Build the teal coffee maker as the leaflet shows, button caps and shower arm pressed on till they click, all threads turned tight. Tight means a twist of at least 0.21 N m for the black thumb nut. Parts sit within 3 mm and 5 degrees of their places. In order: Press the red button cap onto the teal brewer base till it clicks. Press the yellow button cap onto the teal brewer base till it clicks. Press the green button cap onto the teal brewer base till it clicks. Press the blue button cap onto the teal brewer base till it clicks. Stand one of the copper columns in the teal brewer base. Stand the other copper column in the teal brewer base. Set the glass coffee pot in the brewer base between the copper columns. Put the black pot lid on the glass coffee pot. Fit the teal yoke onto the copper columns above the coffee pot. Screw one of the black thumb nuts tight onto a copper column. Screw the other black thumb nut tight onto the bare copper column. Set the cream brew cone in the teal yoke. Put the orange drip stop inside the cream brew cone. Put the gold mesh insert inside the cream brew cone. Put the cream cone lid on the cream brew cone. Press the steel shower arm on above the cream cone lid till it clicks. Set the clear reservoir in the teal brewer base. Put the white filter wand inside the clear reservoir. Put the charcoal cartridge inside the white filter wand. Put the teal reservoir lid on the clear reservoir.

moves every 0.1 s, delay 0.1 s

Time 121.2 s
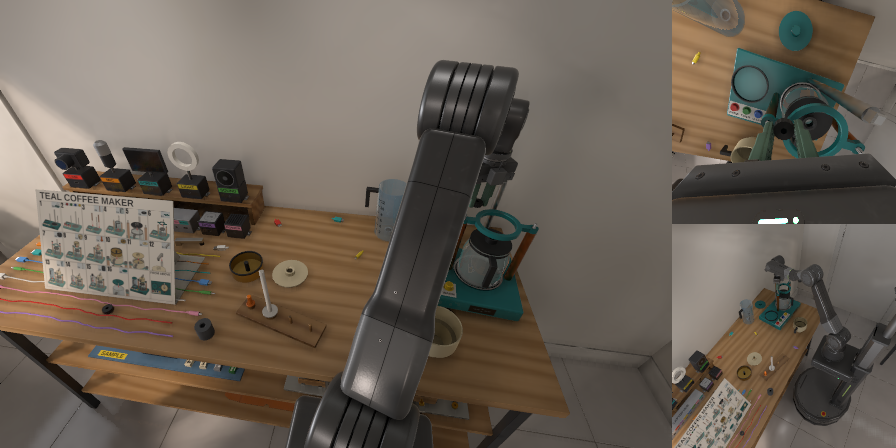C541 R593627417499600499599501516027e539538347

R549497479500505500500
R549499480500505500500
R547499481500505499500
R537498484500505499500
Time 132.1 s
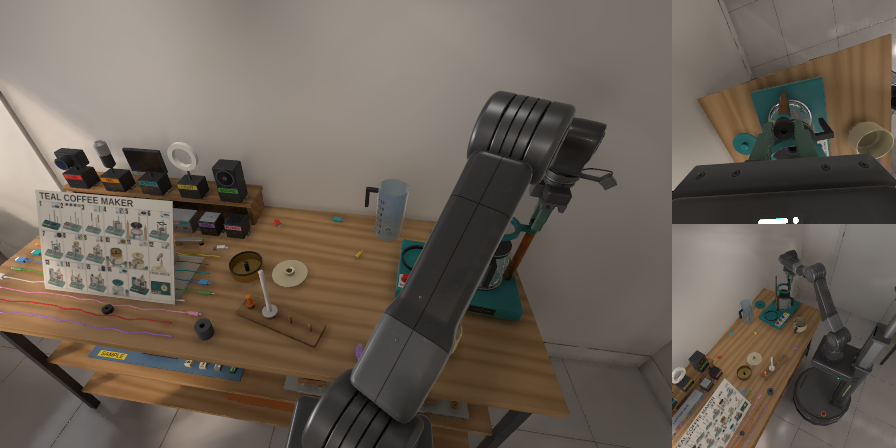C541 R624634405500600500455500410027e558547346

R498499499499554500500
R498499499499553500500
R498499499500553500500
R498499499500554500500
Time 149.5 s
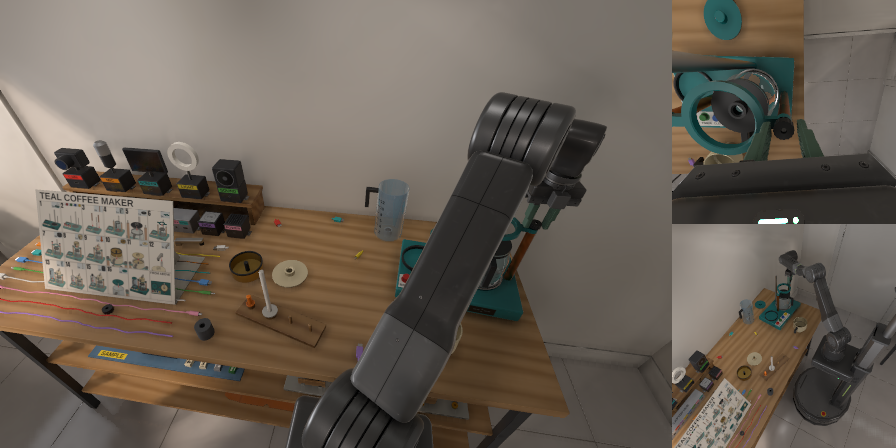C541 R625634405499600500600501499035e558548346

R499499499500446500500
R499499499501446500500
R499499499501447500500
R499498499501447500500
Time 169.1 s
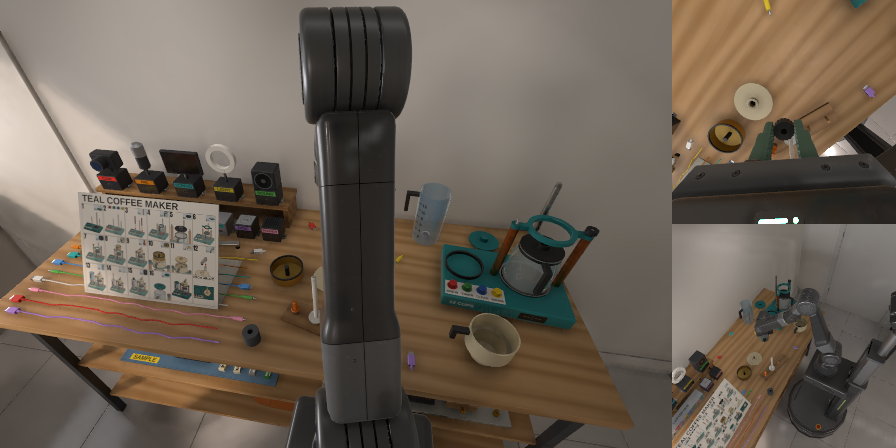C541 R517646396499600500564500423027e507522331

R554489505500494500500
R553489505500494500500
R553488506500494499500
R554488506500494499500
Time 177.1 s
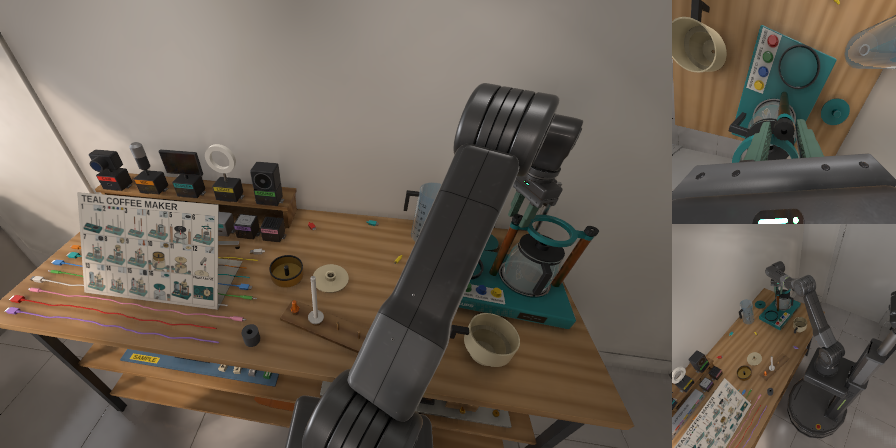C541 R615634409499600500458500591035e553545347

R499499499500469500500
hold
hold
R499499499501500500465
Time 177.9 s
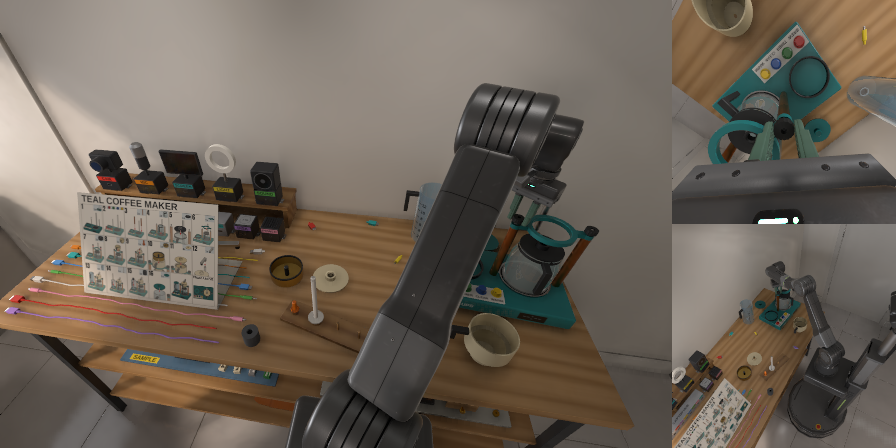C541 R615634409500600500435500576027e553545347

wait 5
R497499499
hold
hold
R497499499500523500500
R497499499500546500500
R497499499499553500500
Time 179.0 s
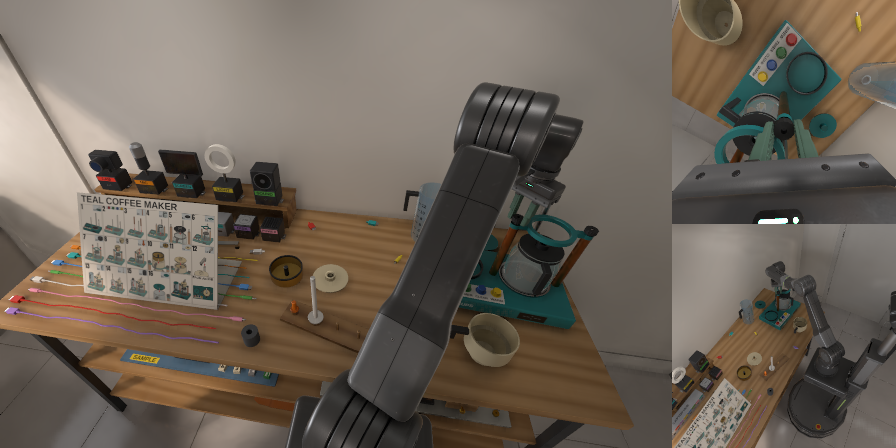C541 R615634409500600500454500589027e553545347

R497499499499554500500
R497499499499554500500
R497499499499554500500
R497499499500555500500
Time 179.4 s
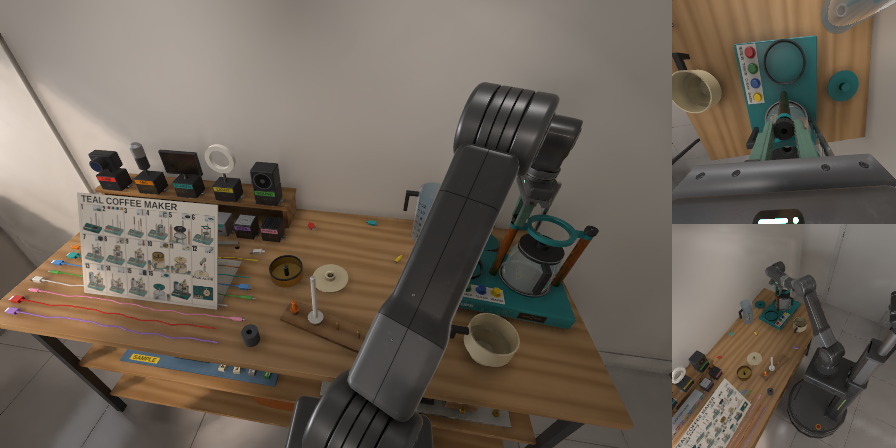C541 R615634409500600500533500594027e553545347

R497499499500555500500
R497499499500554501500
R497499500500554501500
R497499500500554501500
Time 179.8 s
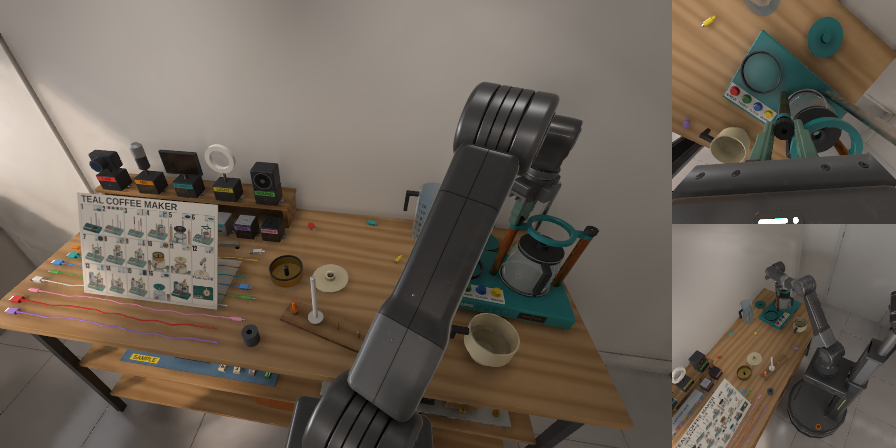C541 R615634409500600500595500530027e553545347

R497499500500554500500
R497499500500555500500
R497499500500555501500
R497499500500554501500
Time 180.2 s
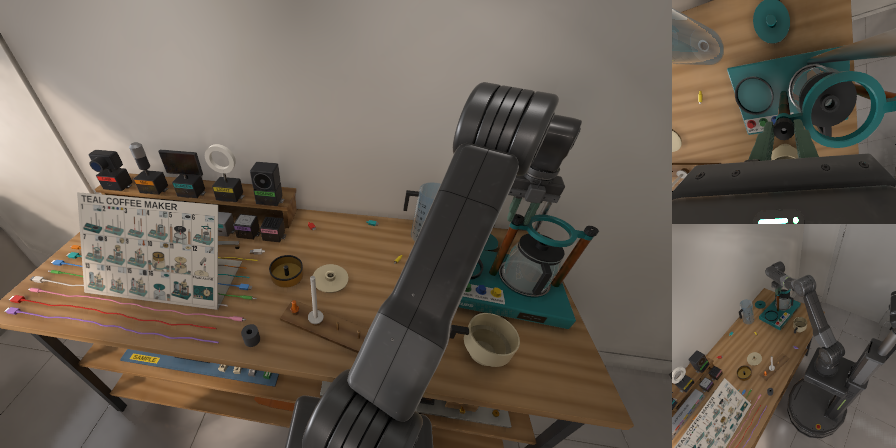C541 R615634409500600500591500459027e553545347

R497499499500554500500
R497499499500554500500
R497499499500554500500
R497499499500555500500
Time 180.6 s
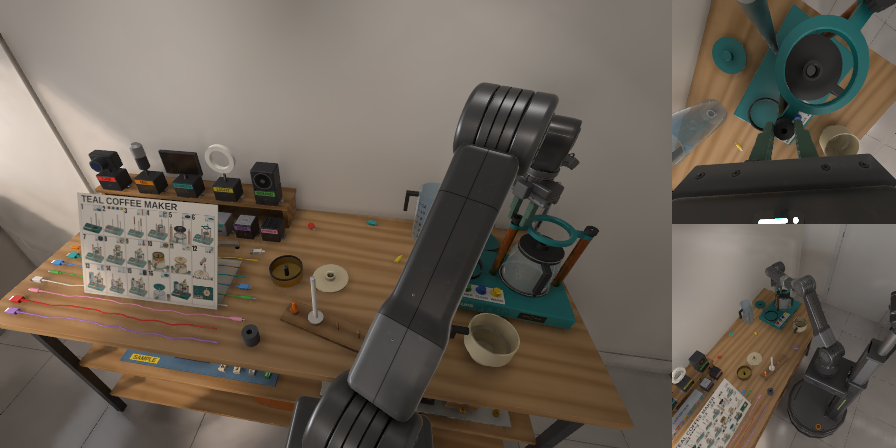C541 R615634409500600500533500405027e553545347

R497499499500555500500
R497499499500554500500
R497499499500554500500
R497499499500554500500
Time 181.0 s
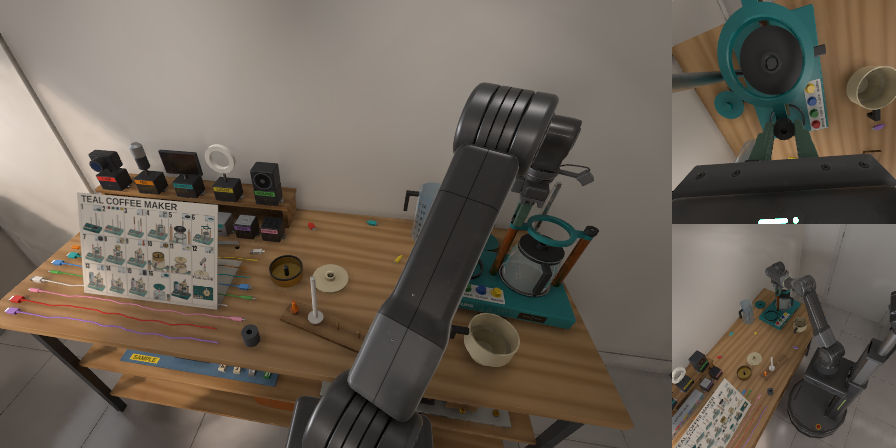C541 R615634409500600500444500417027e553545347

R497499499500554500500
R497499499500555500500
R497499499500555500500
R497499499500554500500
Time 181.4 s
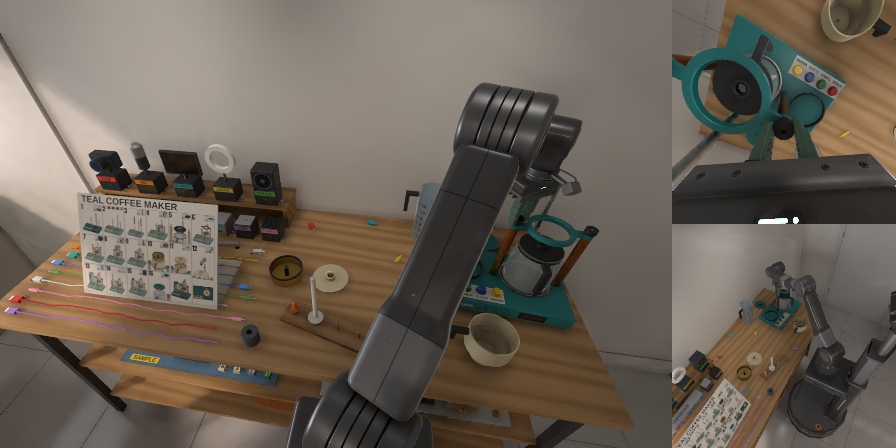C541 R615634409500600500403500475027e553545347

R497499499500550500510
R497499499500532500508
hold
hold
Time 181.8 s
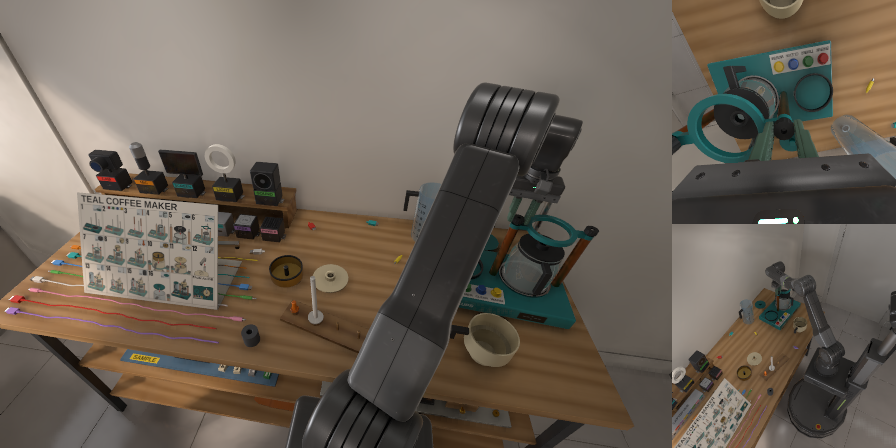C541 R615634409500600500405500532027e553545347

hold
hold
R499499499500497500500
R499499499500478500500
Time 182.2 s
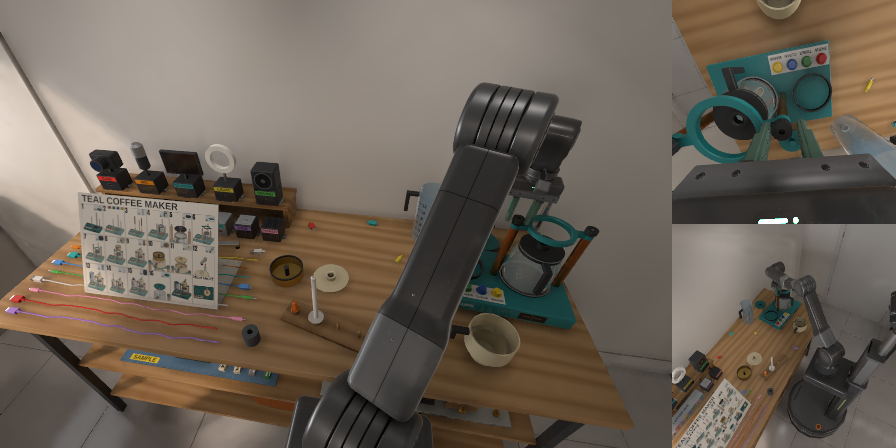C541 R615634409500600500405500532035e553545347

R499499499500457500500
R499499499500448500500
R499499499500446500500
R499499499501446500500
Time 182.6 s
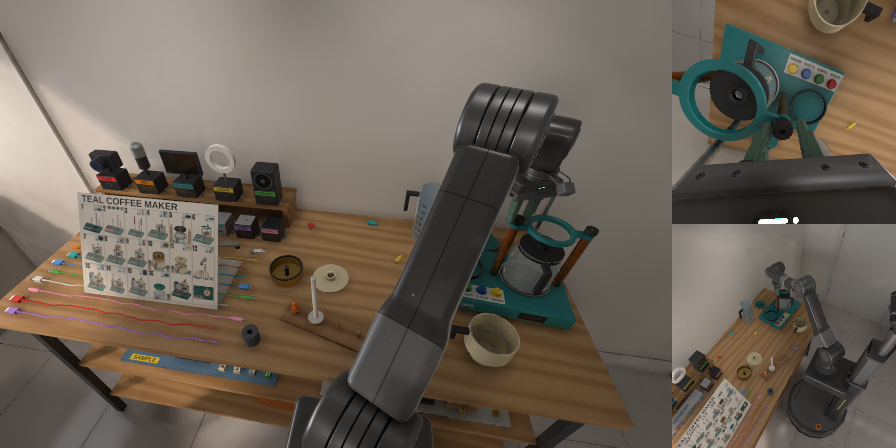C541 R615634409500600499409499459035e553545347

R499499499501447500500
R499499499500447500500
R498499499500446500500
R498499500500446500500
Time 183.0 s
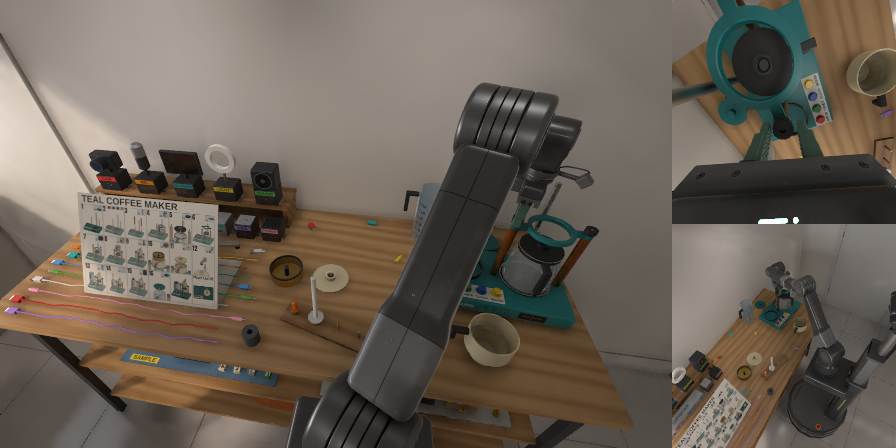C541 R615634409500600500458500409035e553545347

R499498499500447500500
R499499499500447500500
R499499499500446500500
R499499499500446500500
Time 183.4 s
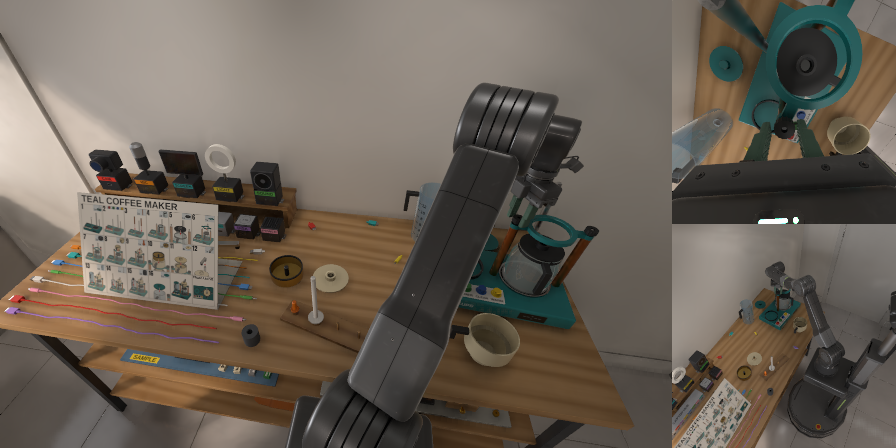C541 R615634409500600500538500407035e553545347

R499499499501446500500
R499499499501447500500
R499499499500447500500
R499499499500446500500
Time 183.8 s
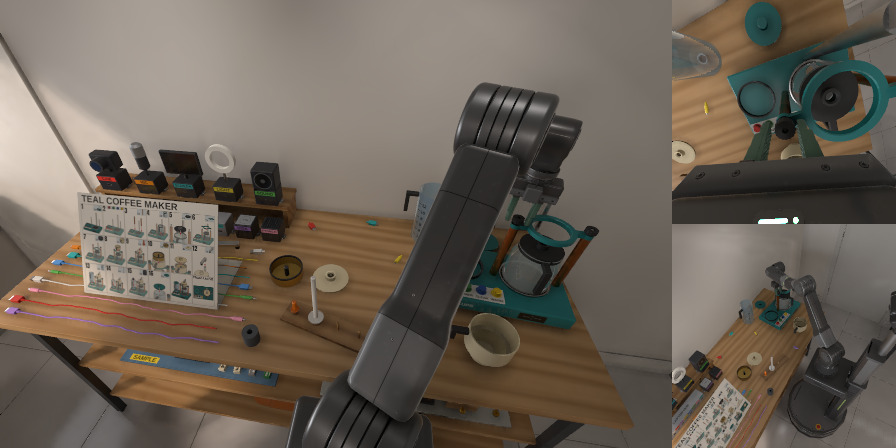C541 R615634409499600500594501465035e553545347

R498499499500446500500
R498498499500447500500
R499499499500447500500
R499499499501446500500
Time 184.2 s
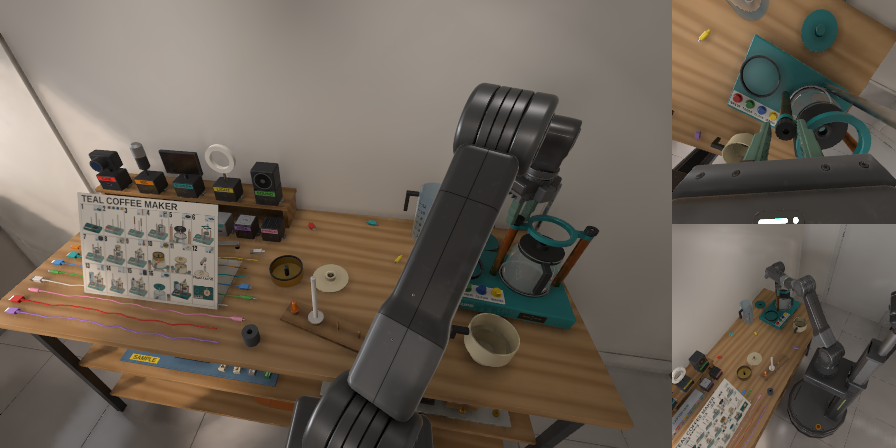C541 R615634409499600499590501544035e553545347

R499499499501446500500
R499499499501447499500
R499499499500447499500
R498499499500446500500
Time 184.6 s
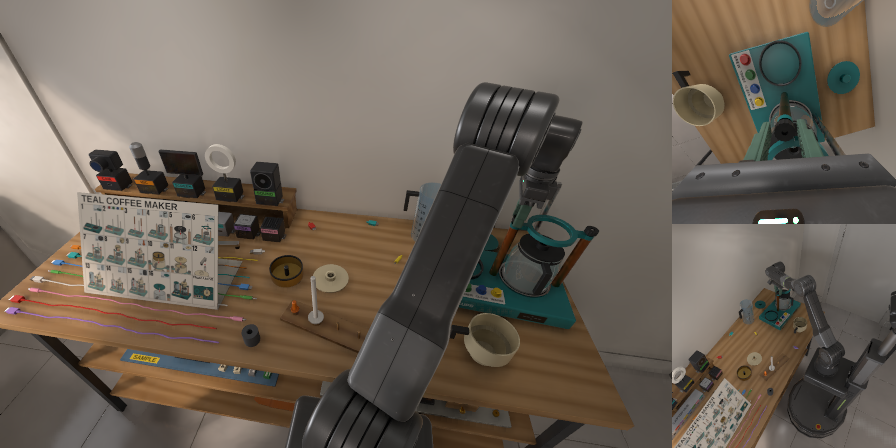C541 R615634409500600500528500596035e553545347

R499499500500446500500
R499499499500446500500
R499499499500450500500
R499499499501470500500
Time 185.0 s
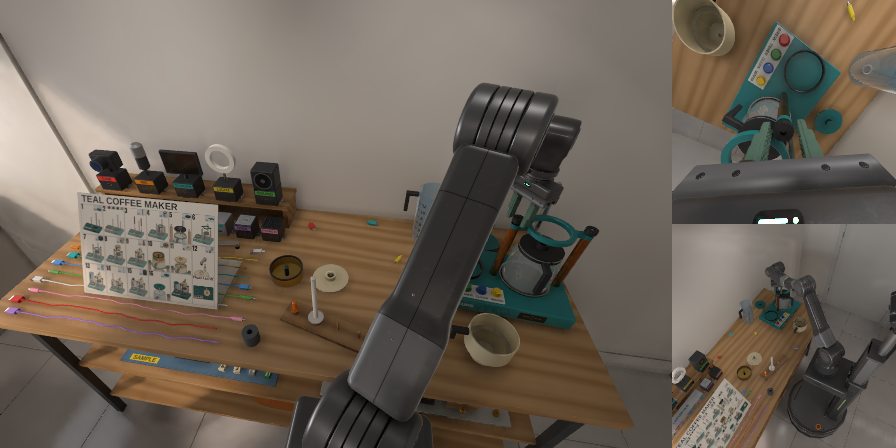C541 R615634409500600499449500586035e553545347

R499499499501490500500
hold
R498499499500500500465
hold
hold
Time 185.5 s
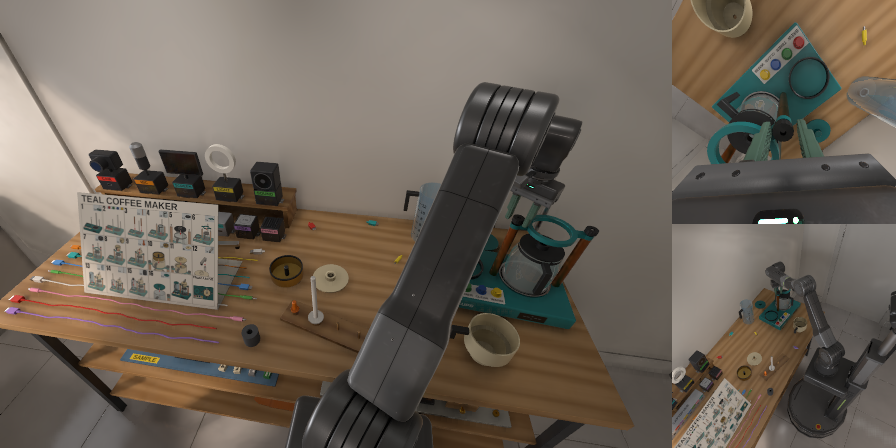C541 R615634409500600500435500576035e553545347

hold
hold
hold
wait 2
R499499501500523500500
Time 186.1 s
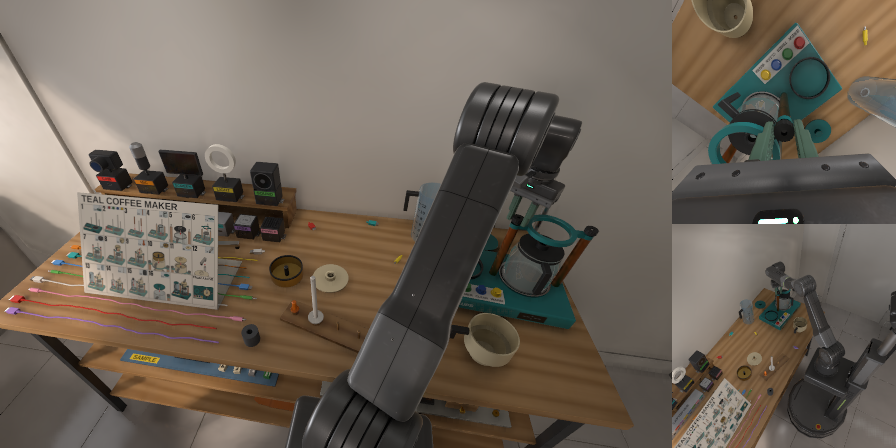C541 R615634409500600500435500576027e553545347

R499499501500546500500
R499499500500553500500
R499499500500554500500
R499499500500554500500
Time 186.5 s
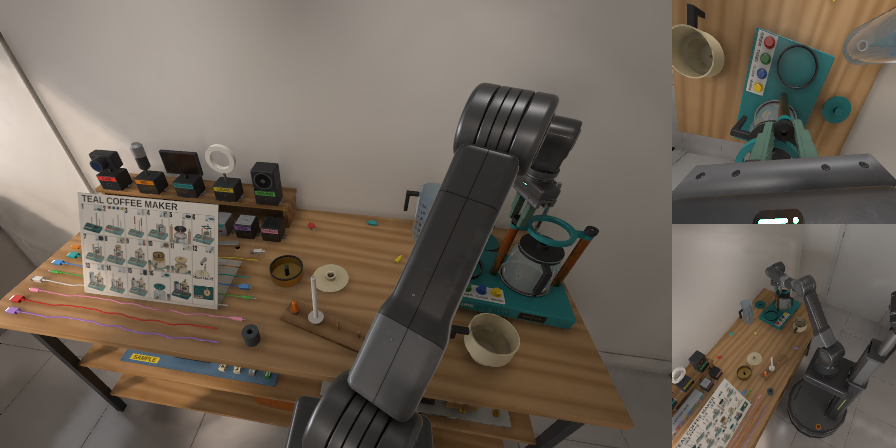C541 R615634409499600500493500600027e553545347

R499499499500554500500
R499499499499554500500
R498499498499554500500
R498499498500554500500
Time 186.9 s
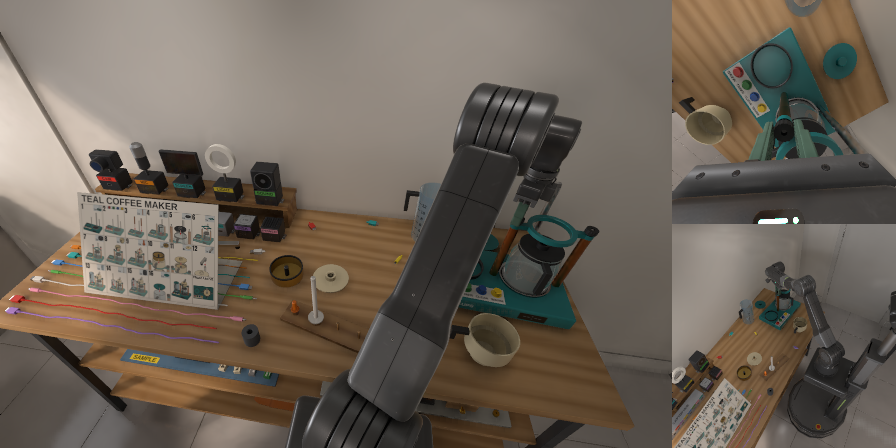C541 R615634410500600500569500572027e553545347

R498499498500553500500
R498499498499553500500
R497499497499554500500
R497499497500554500500
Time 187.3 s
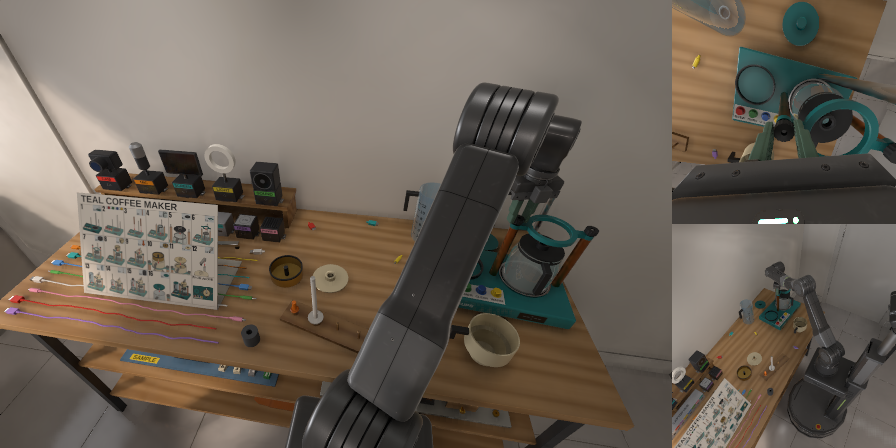C541 R615634410500600500600500499027e553545347

R497499497500554501500
R496499497499554501500
R496499497499553501500
R496499498500553501500
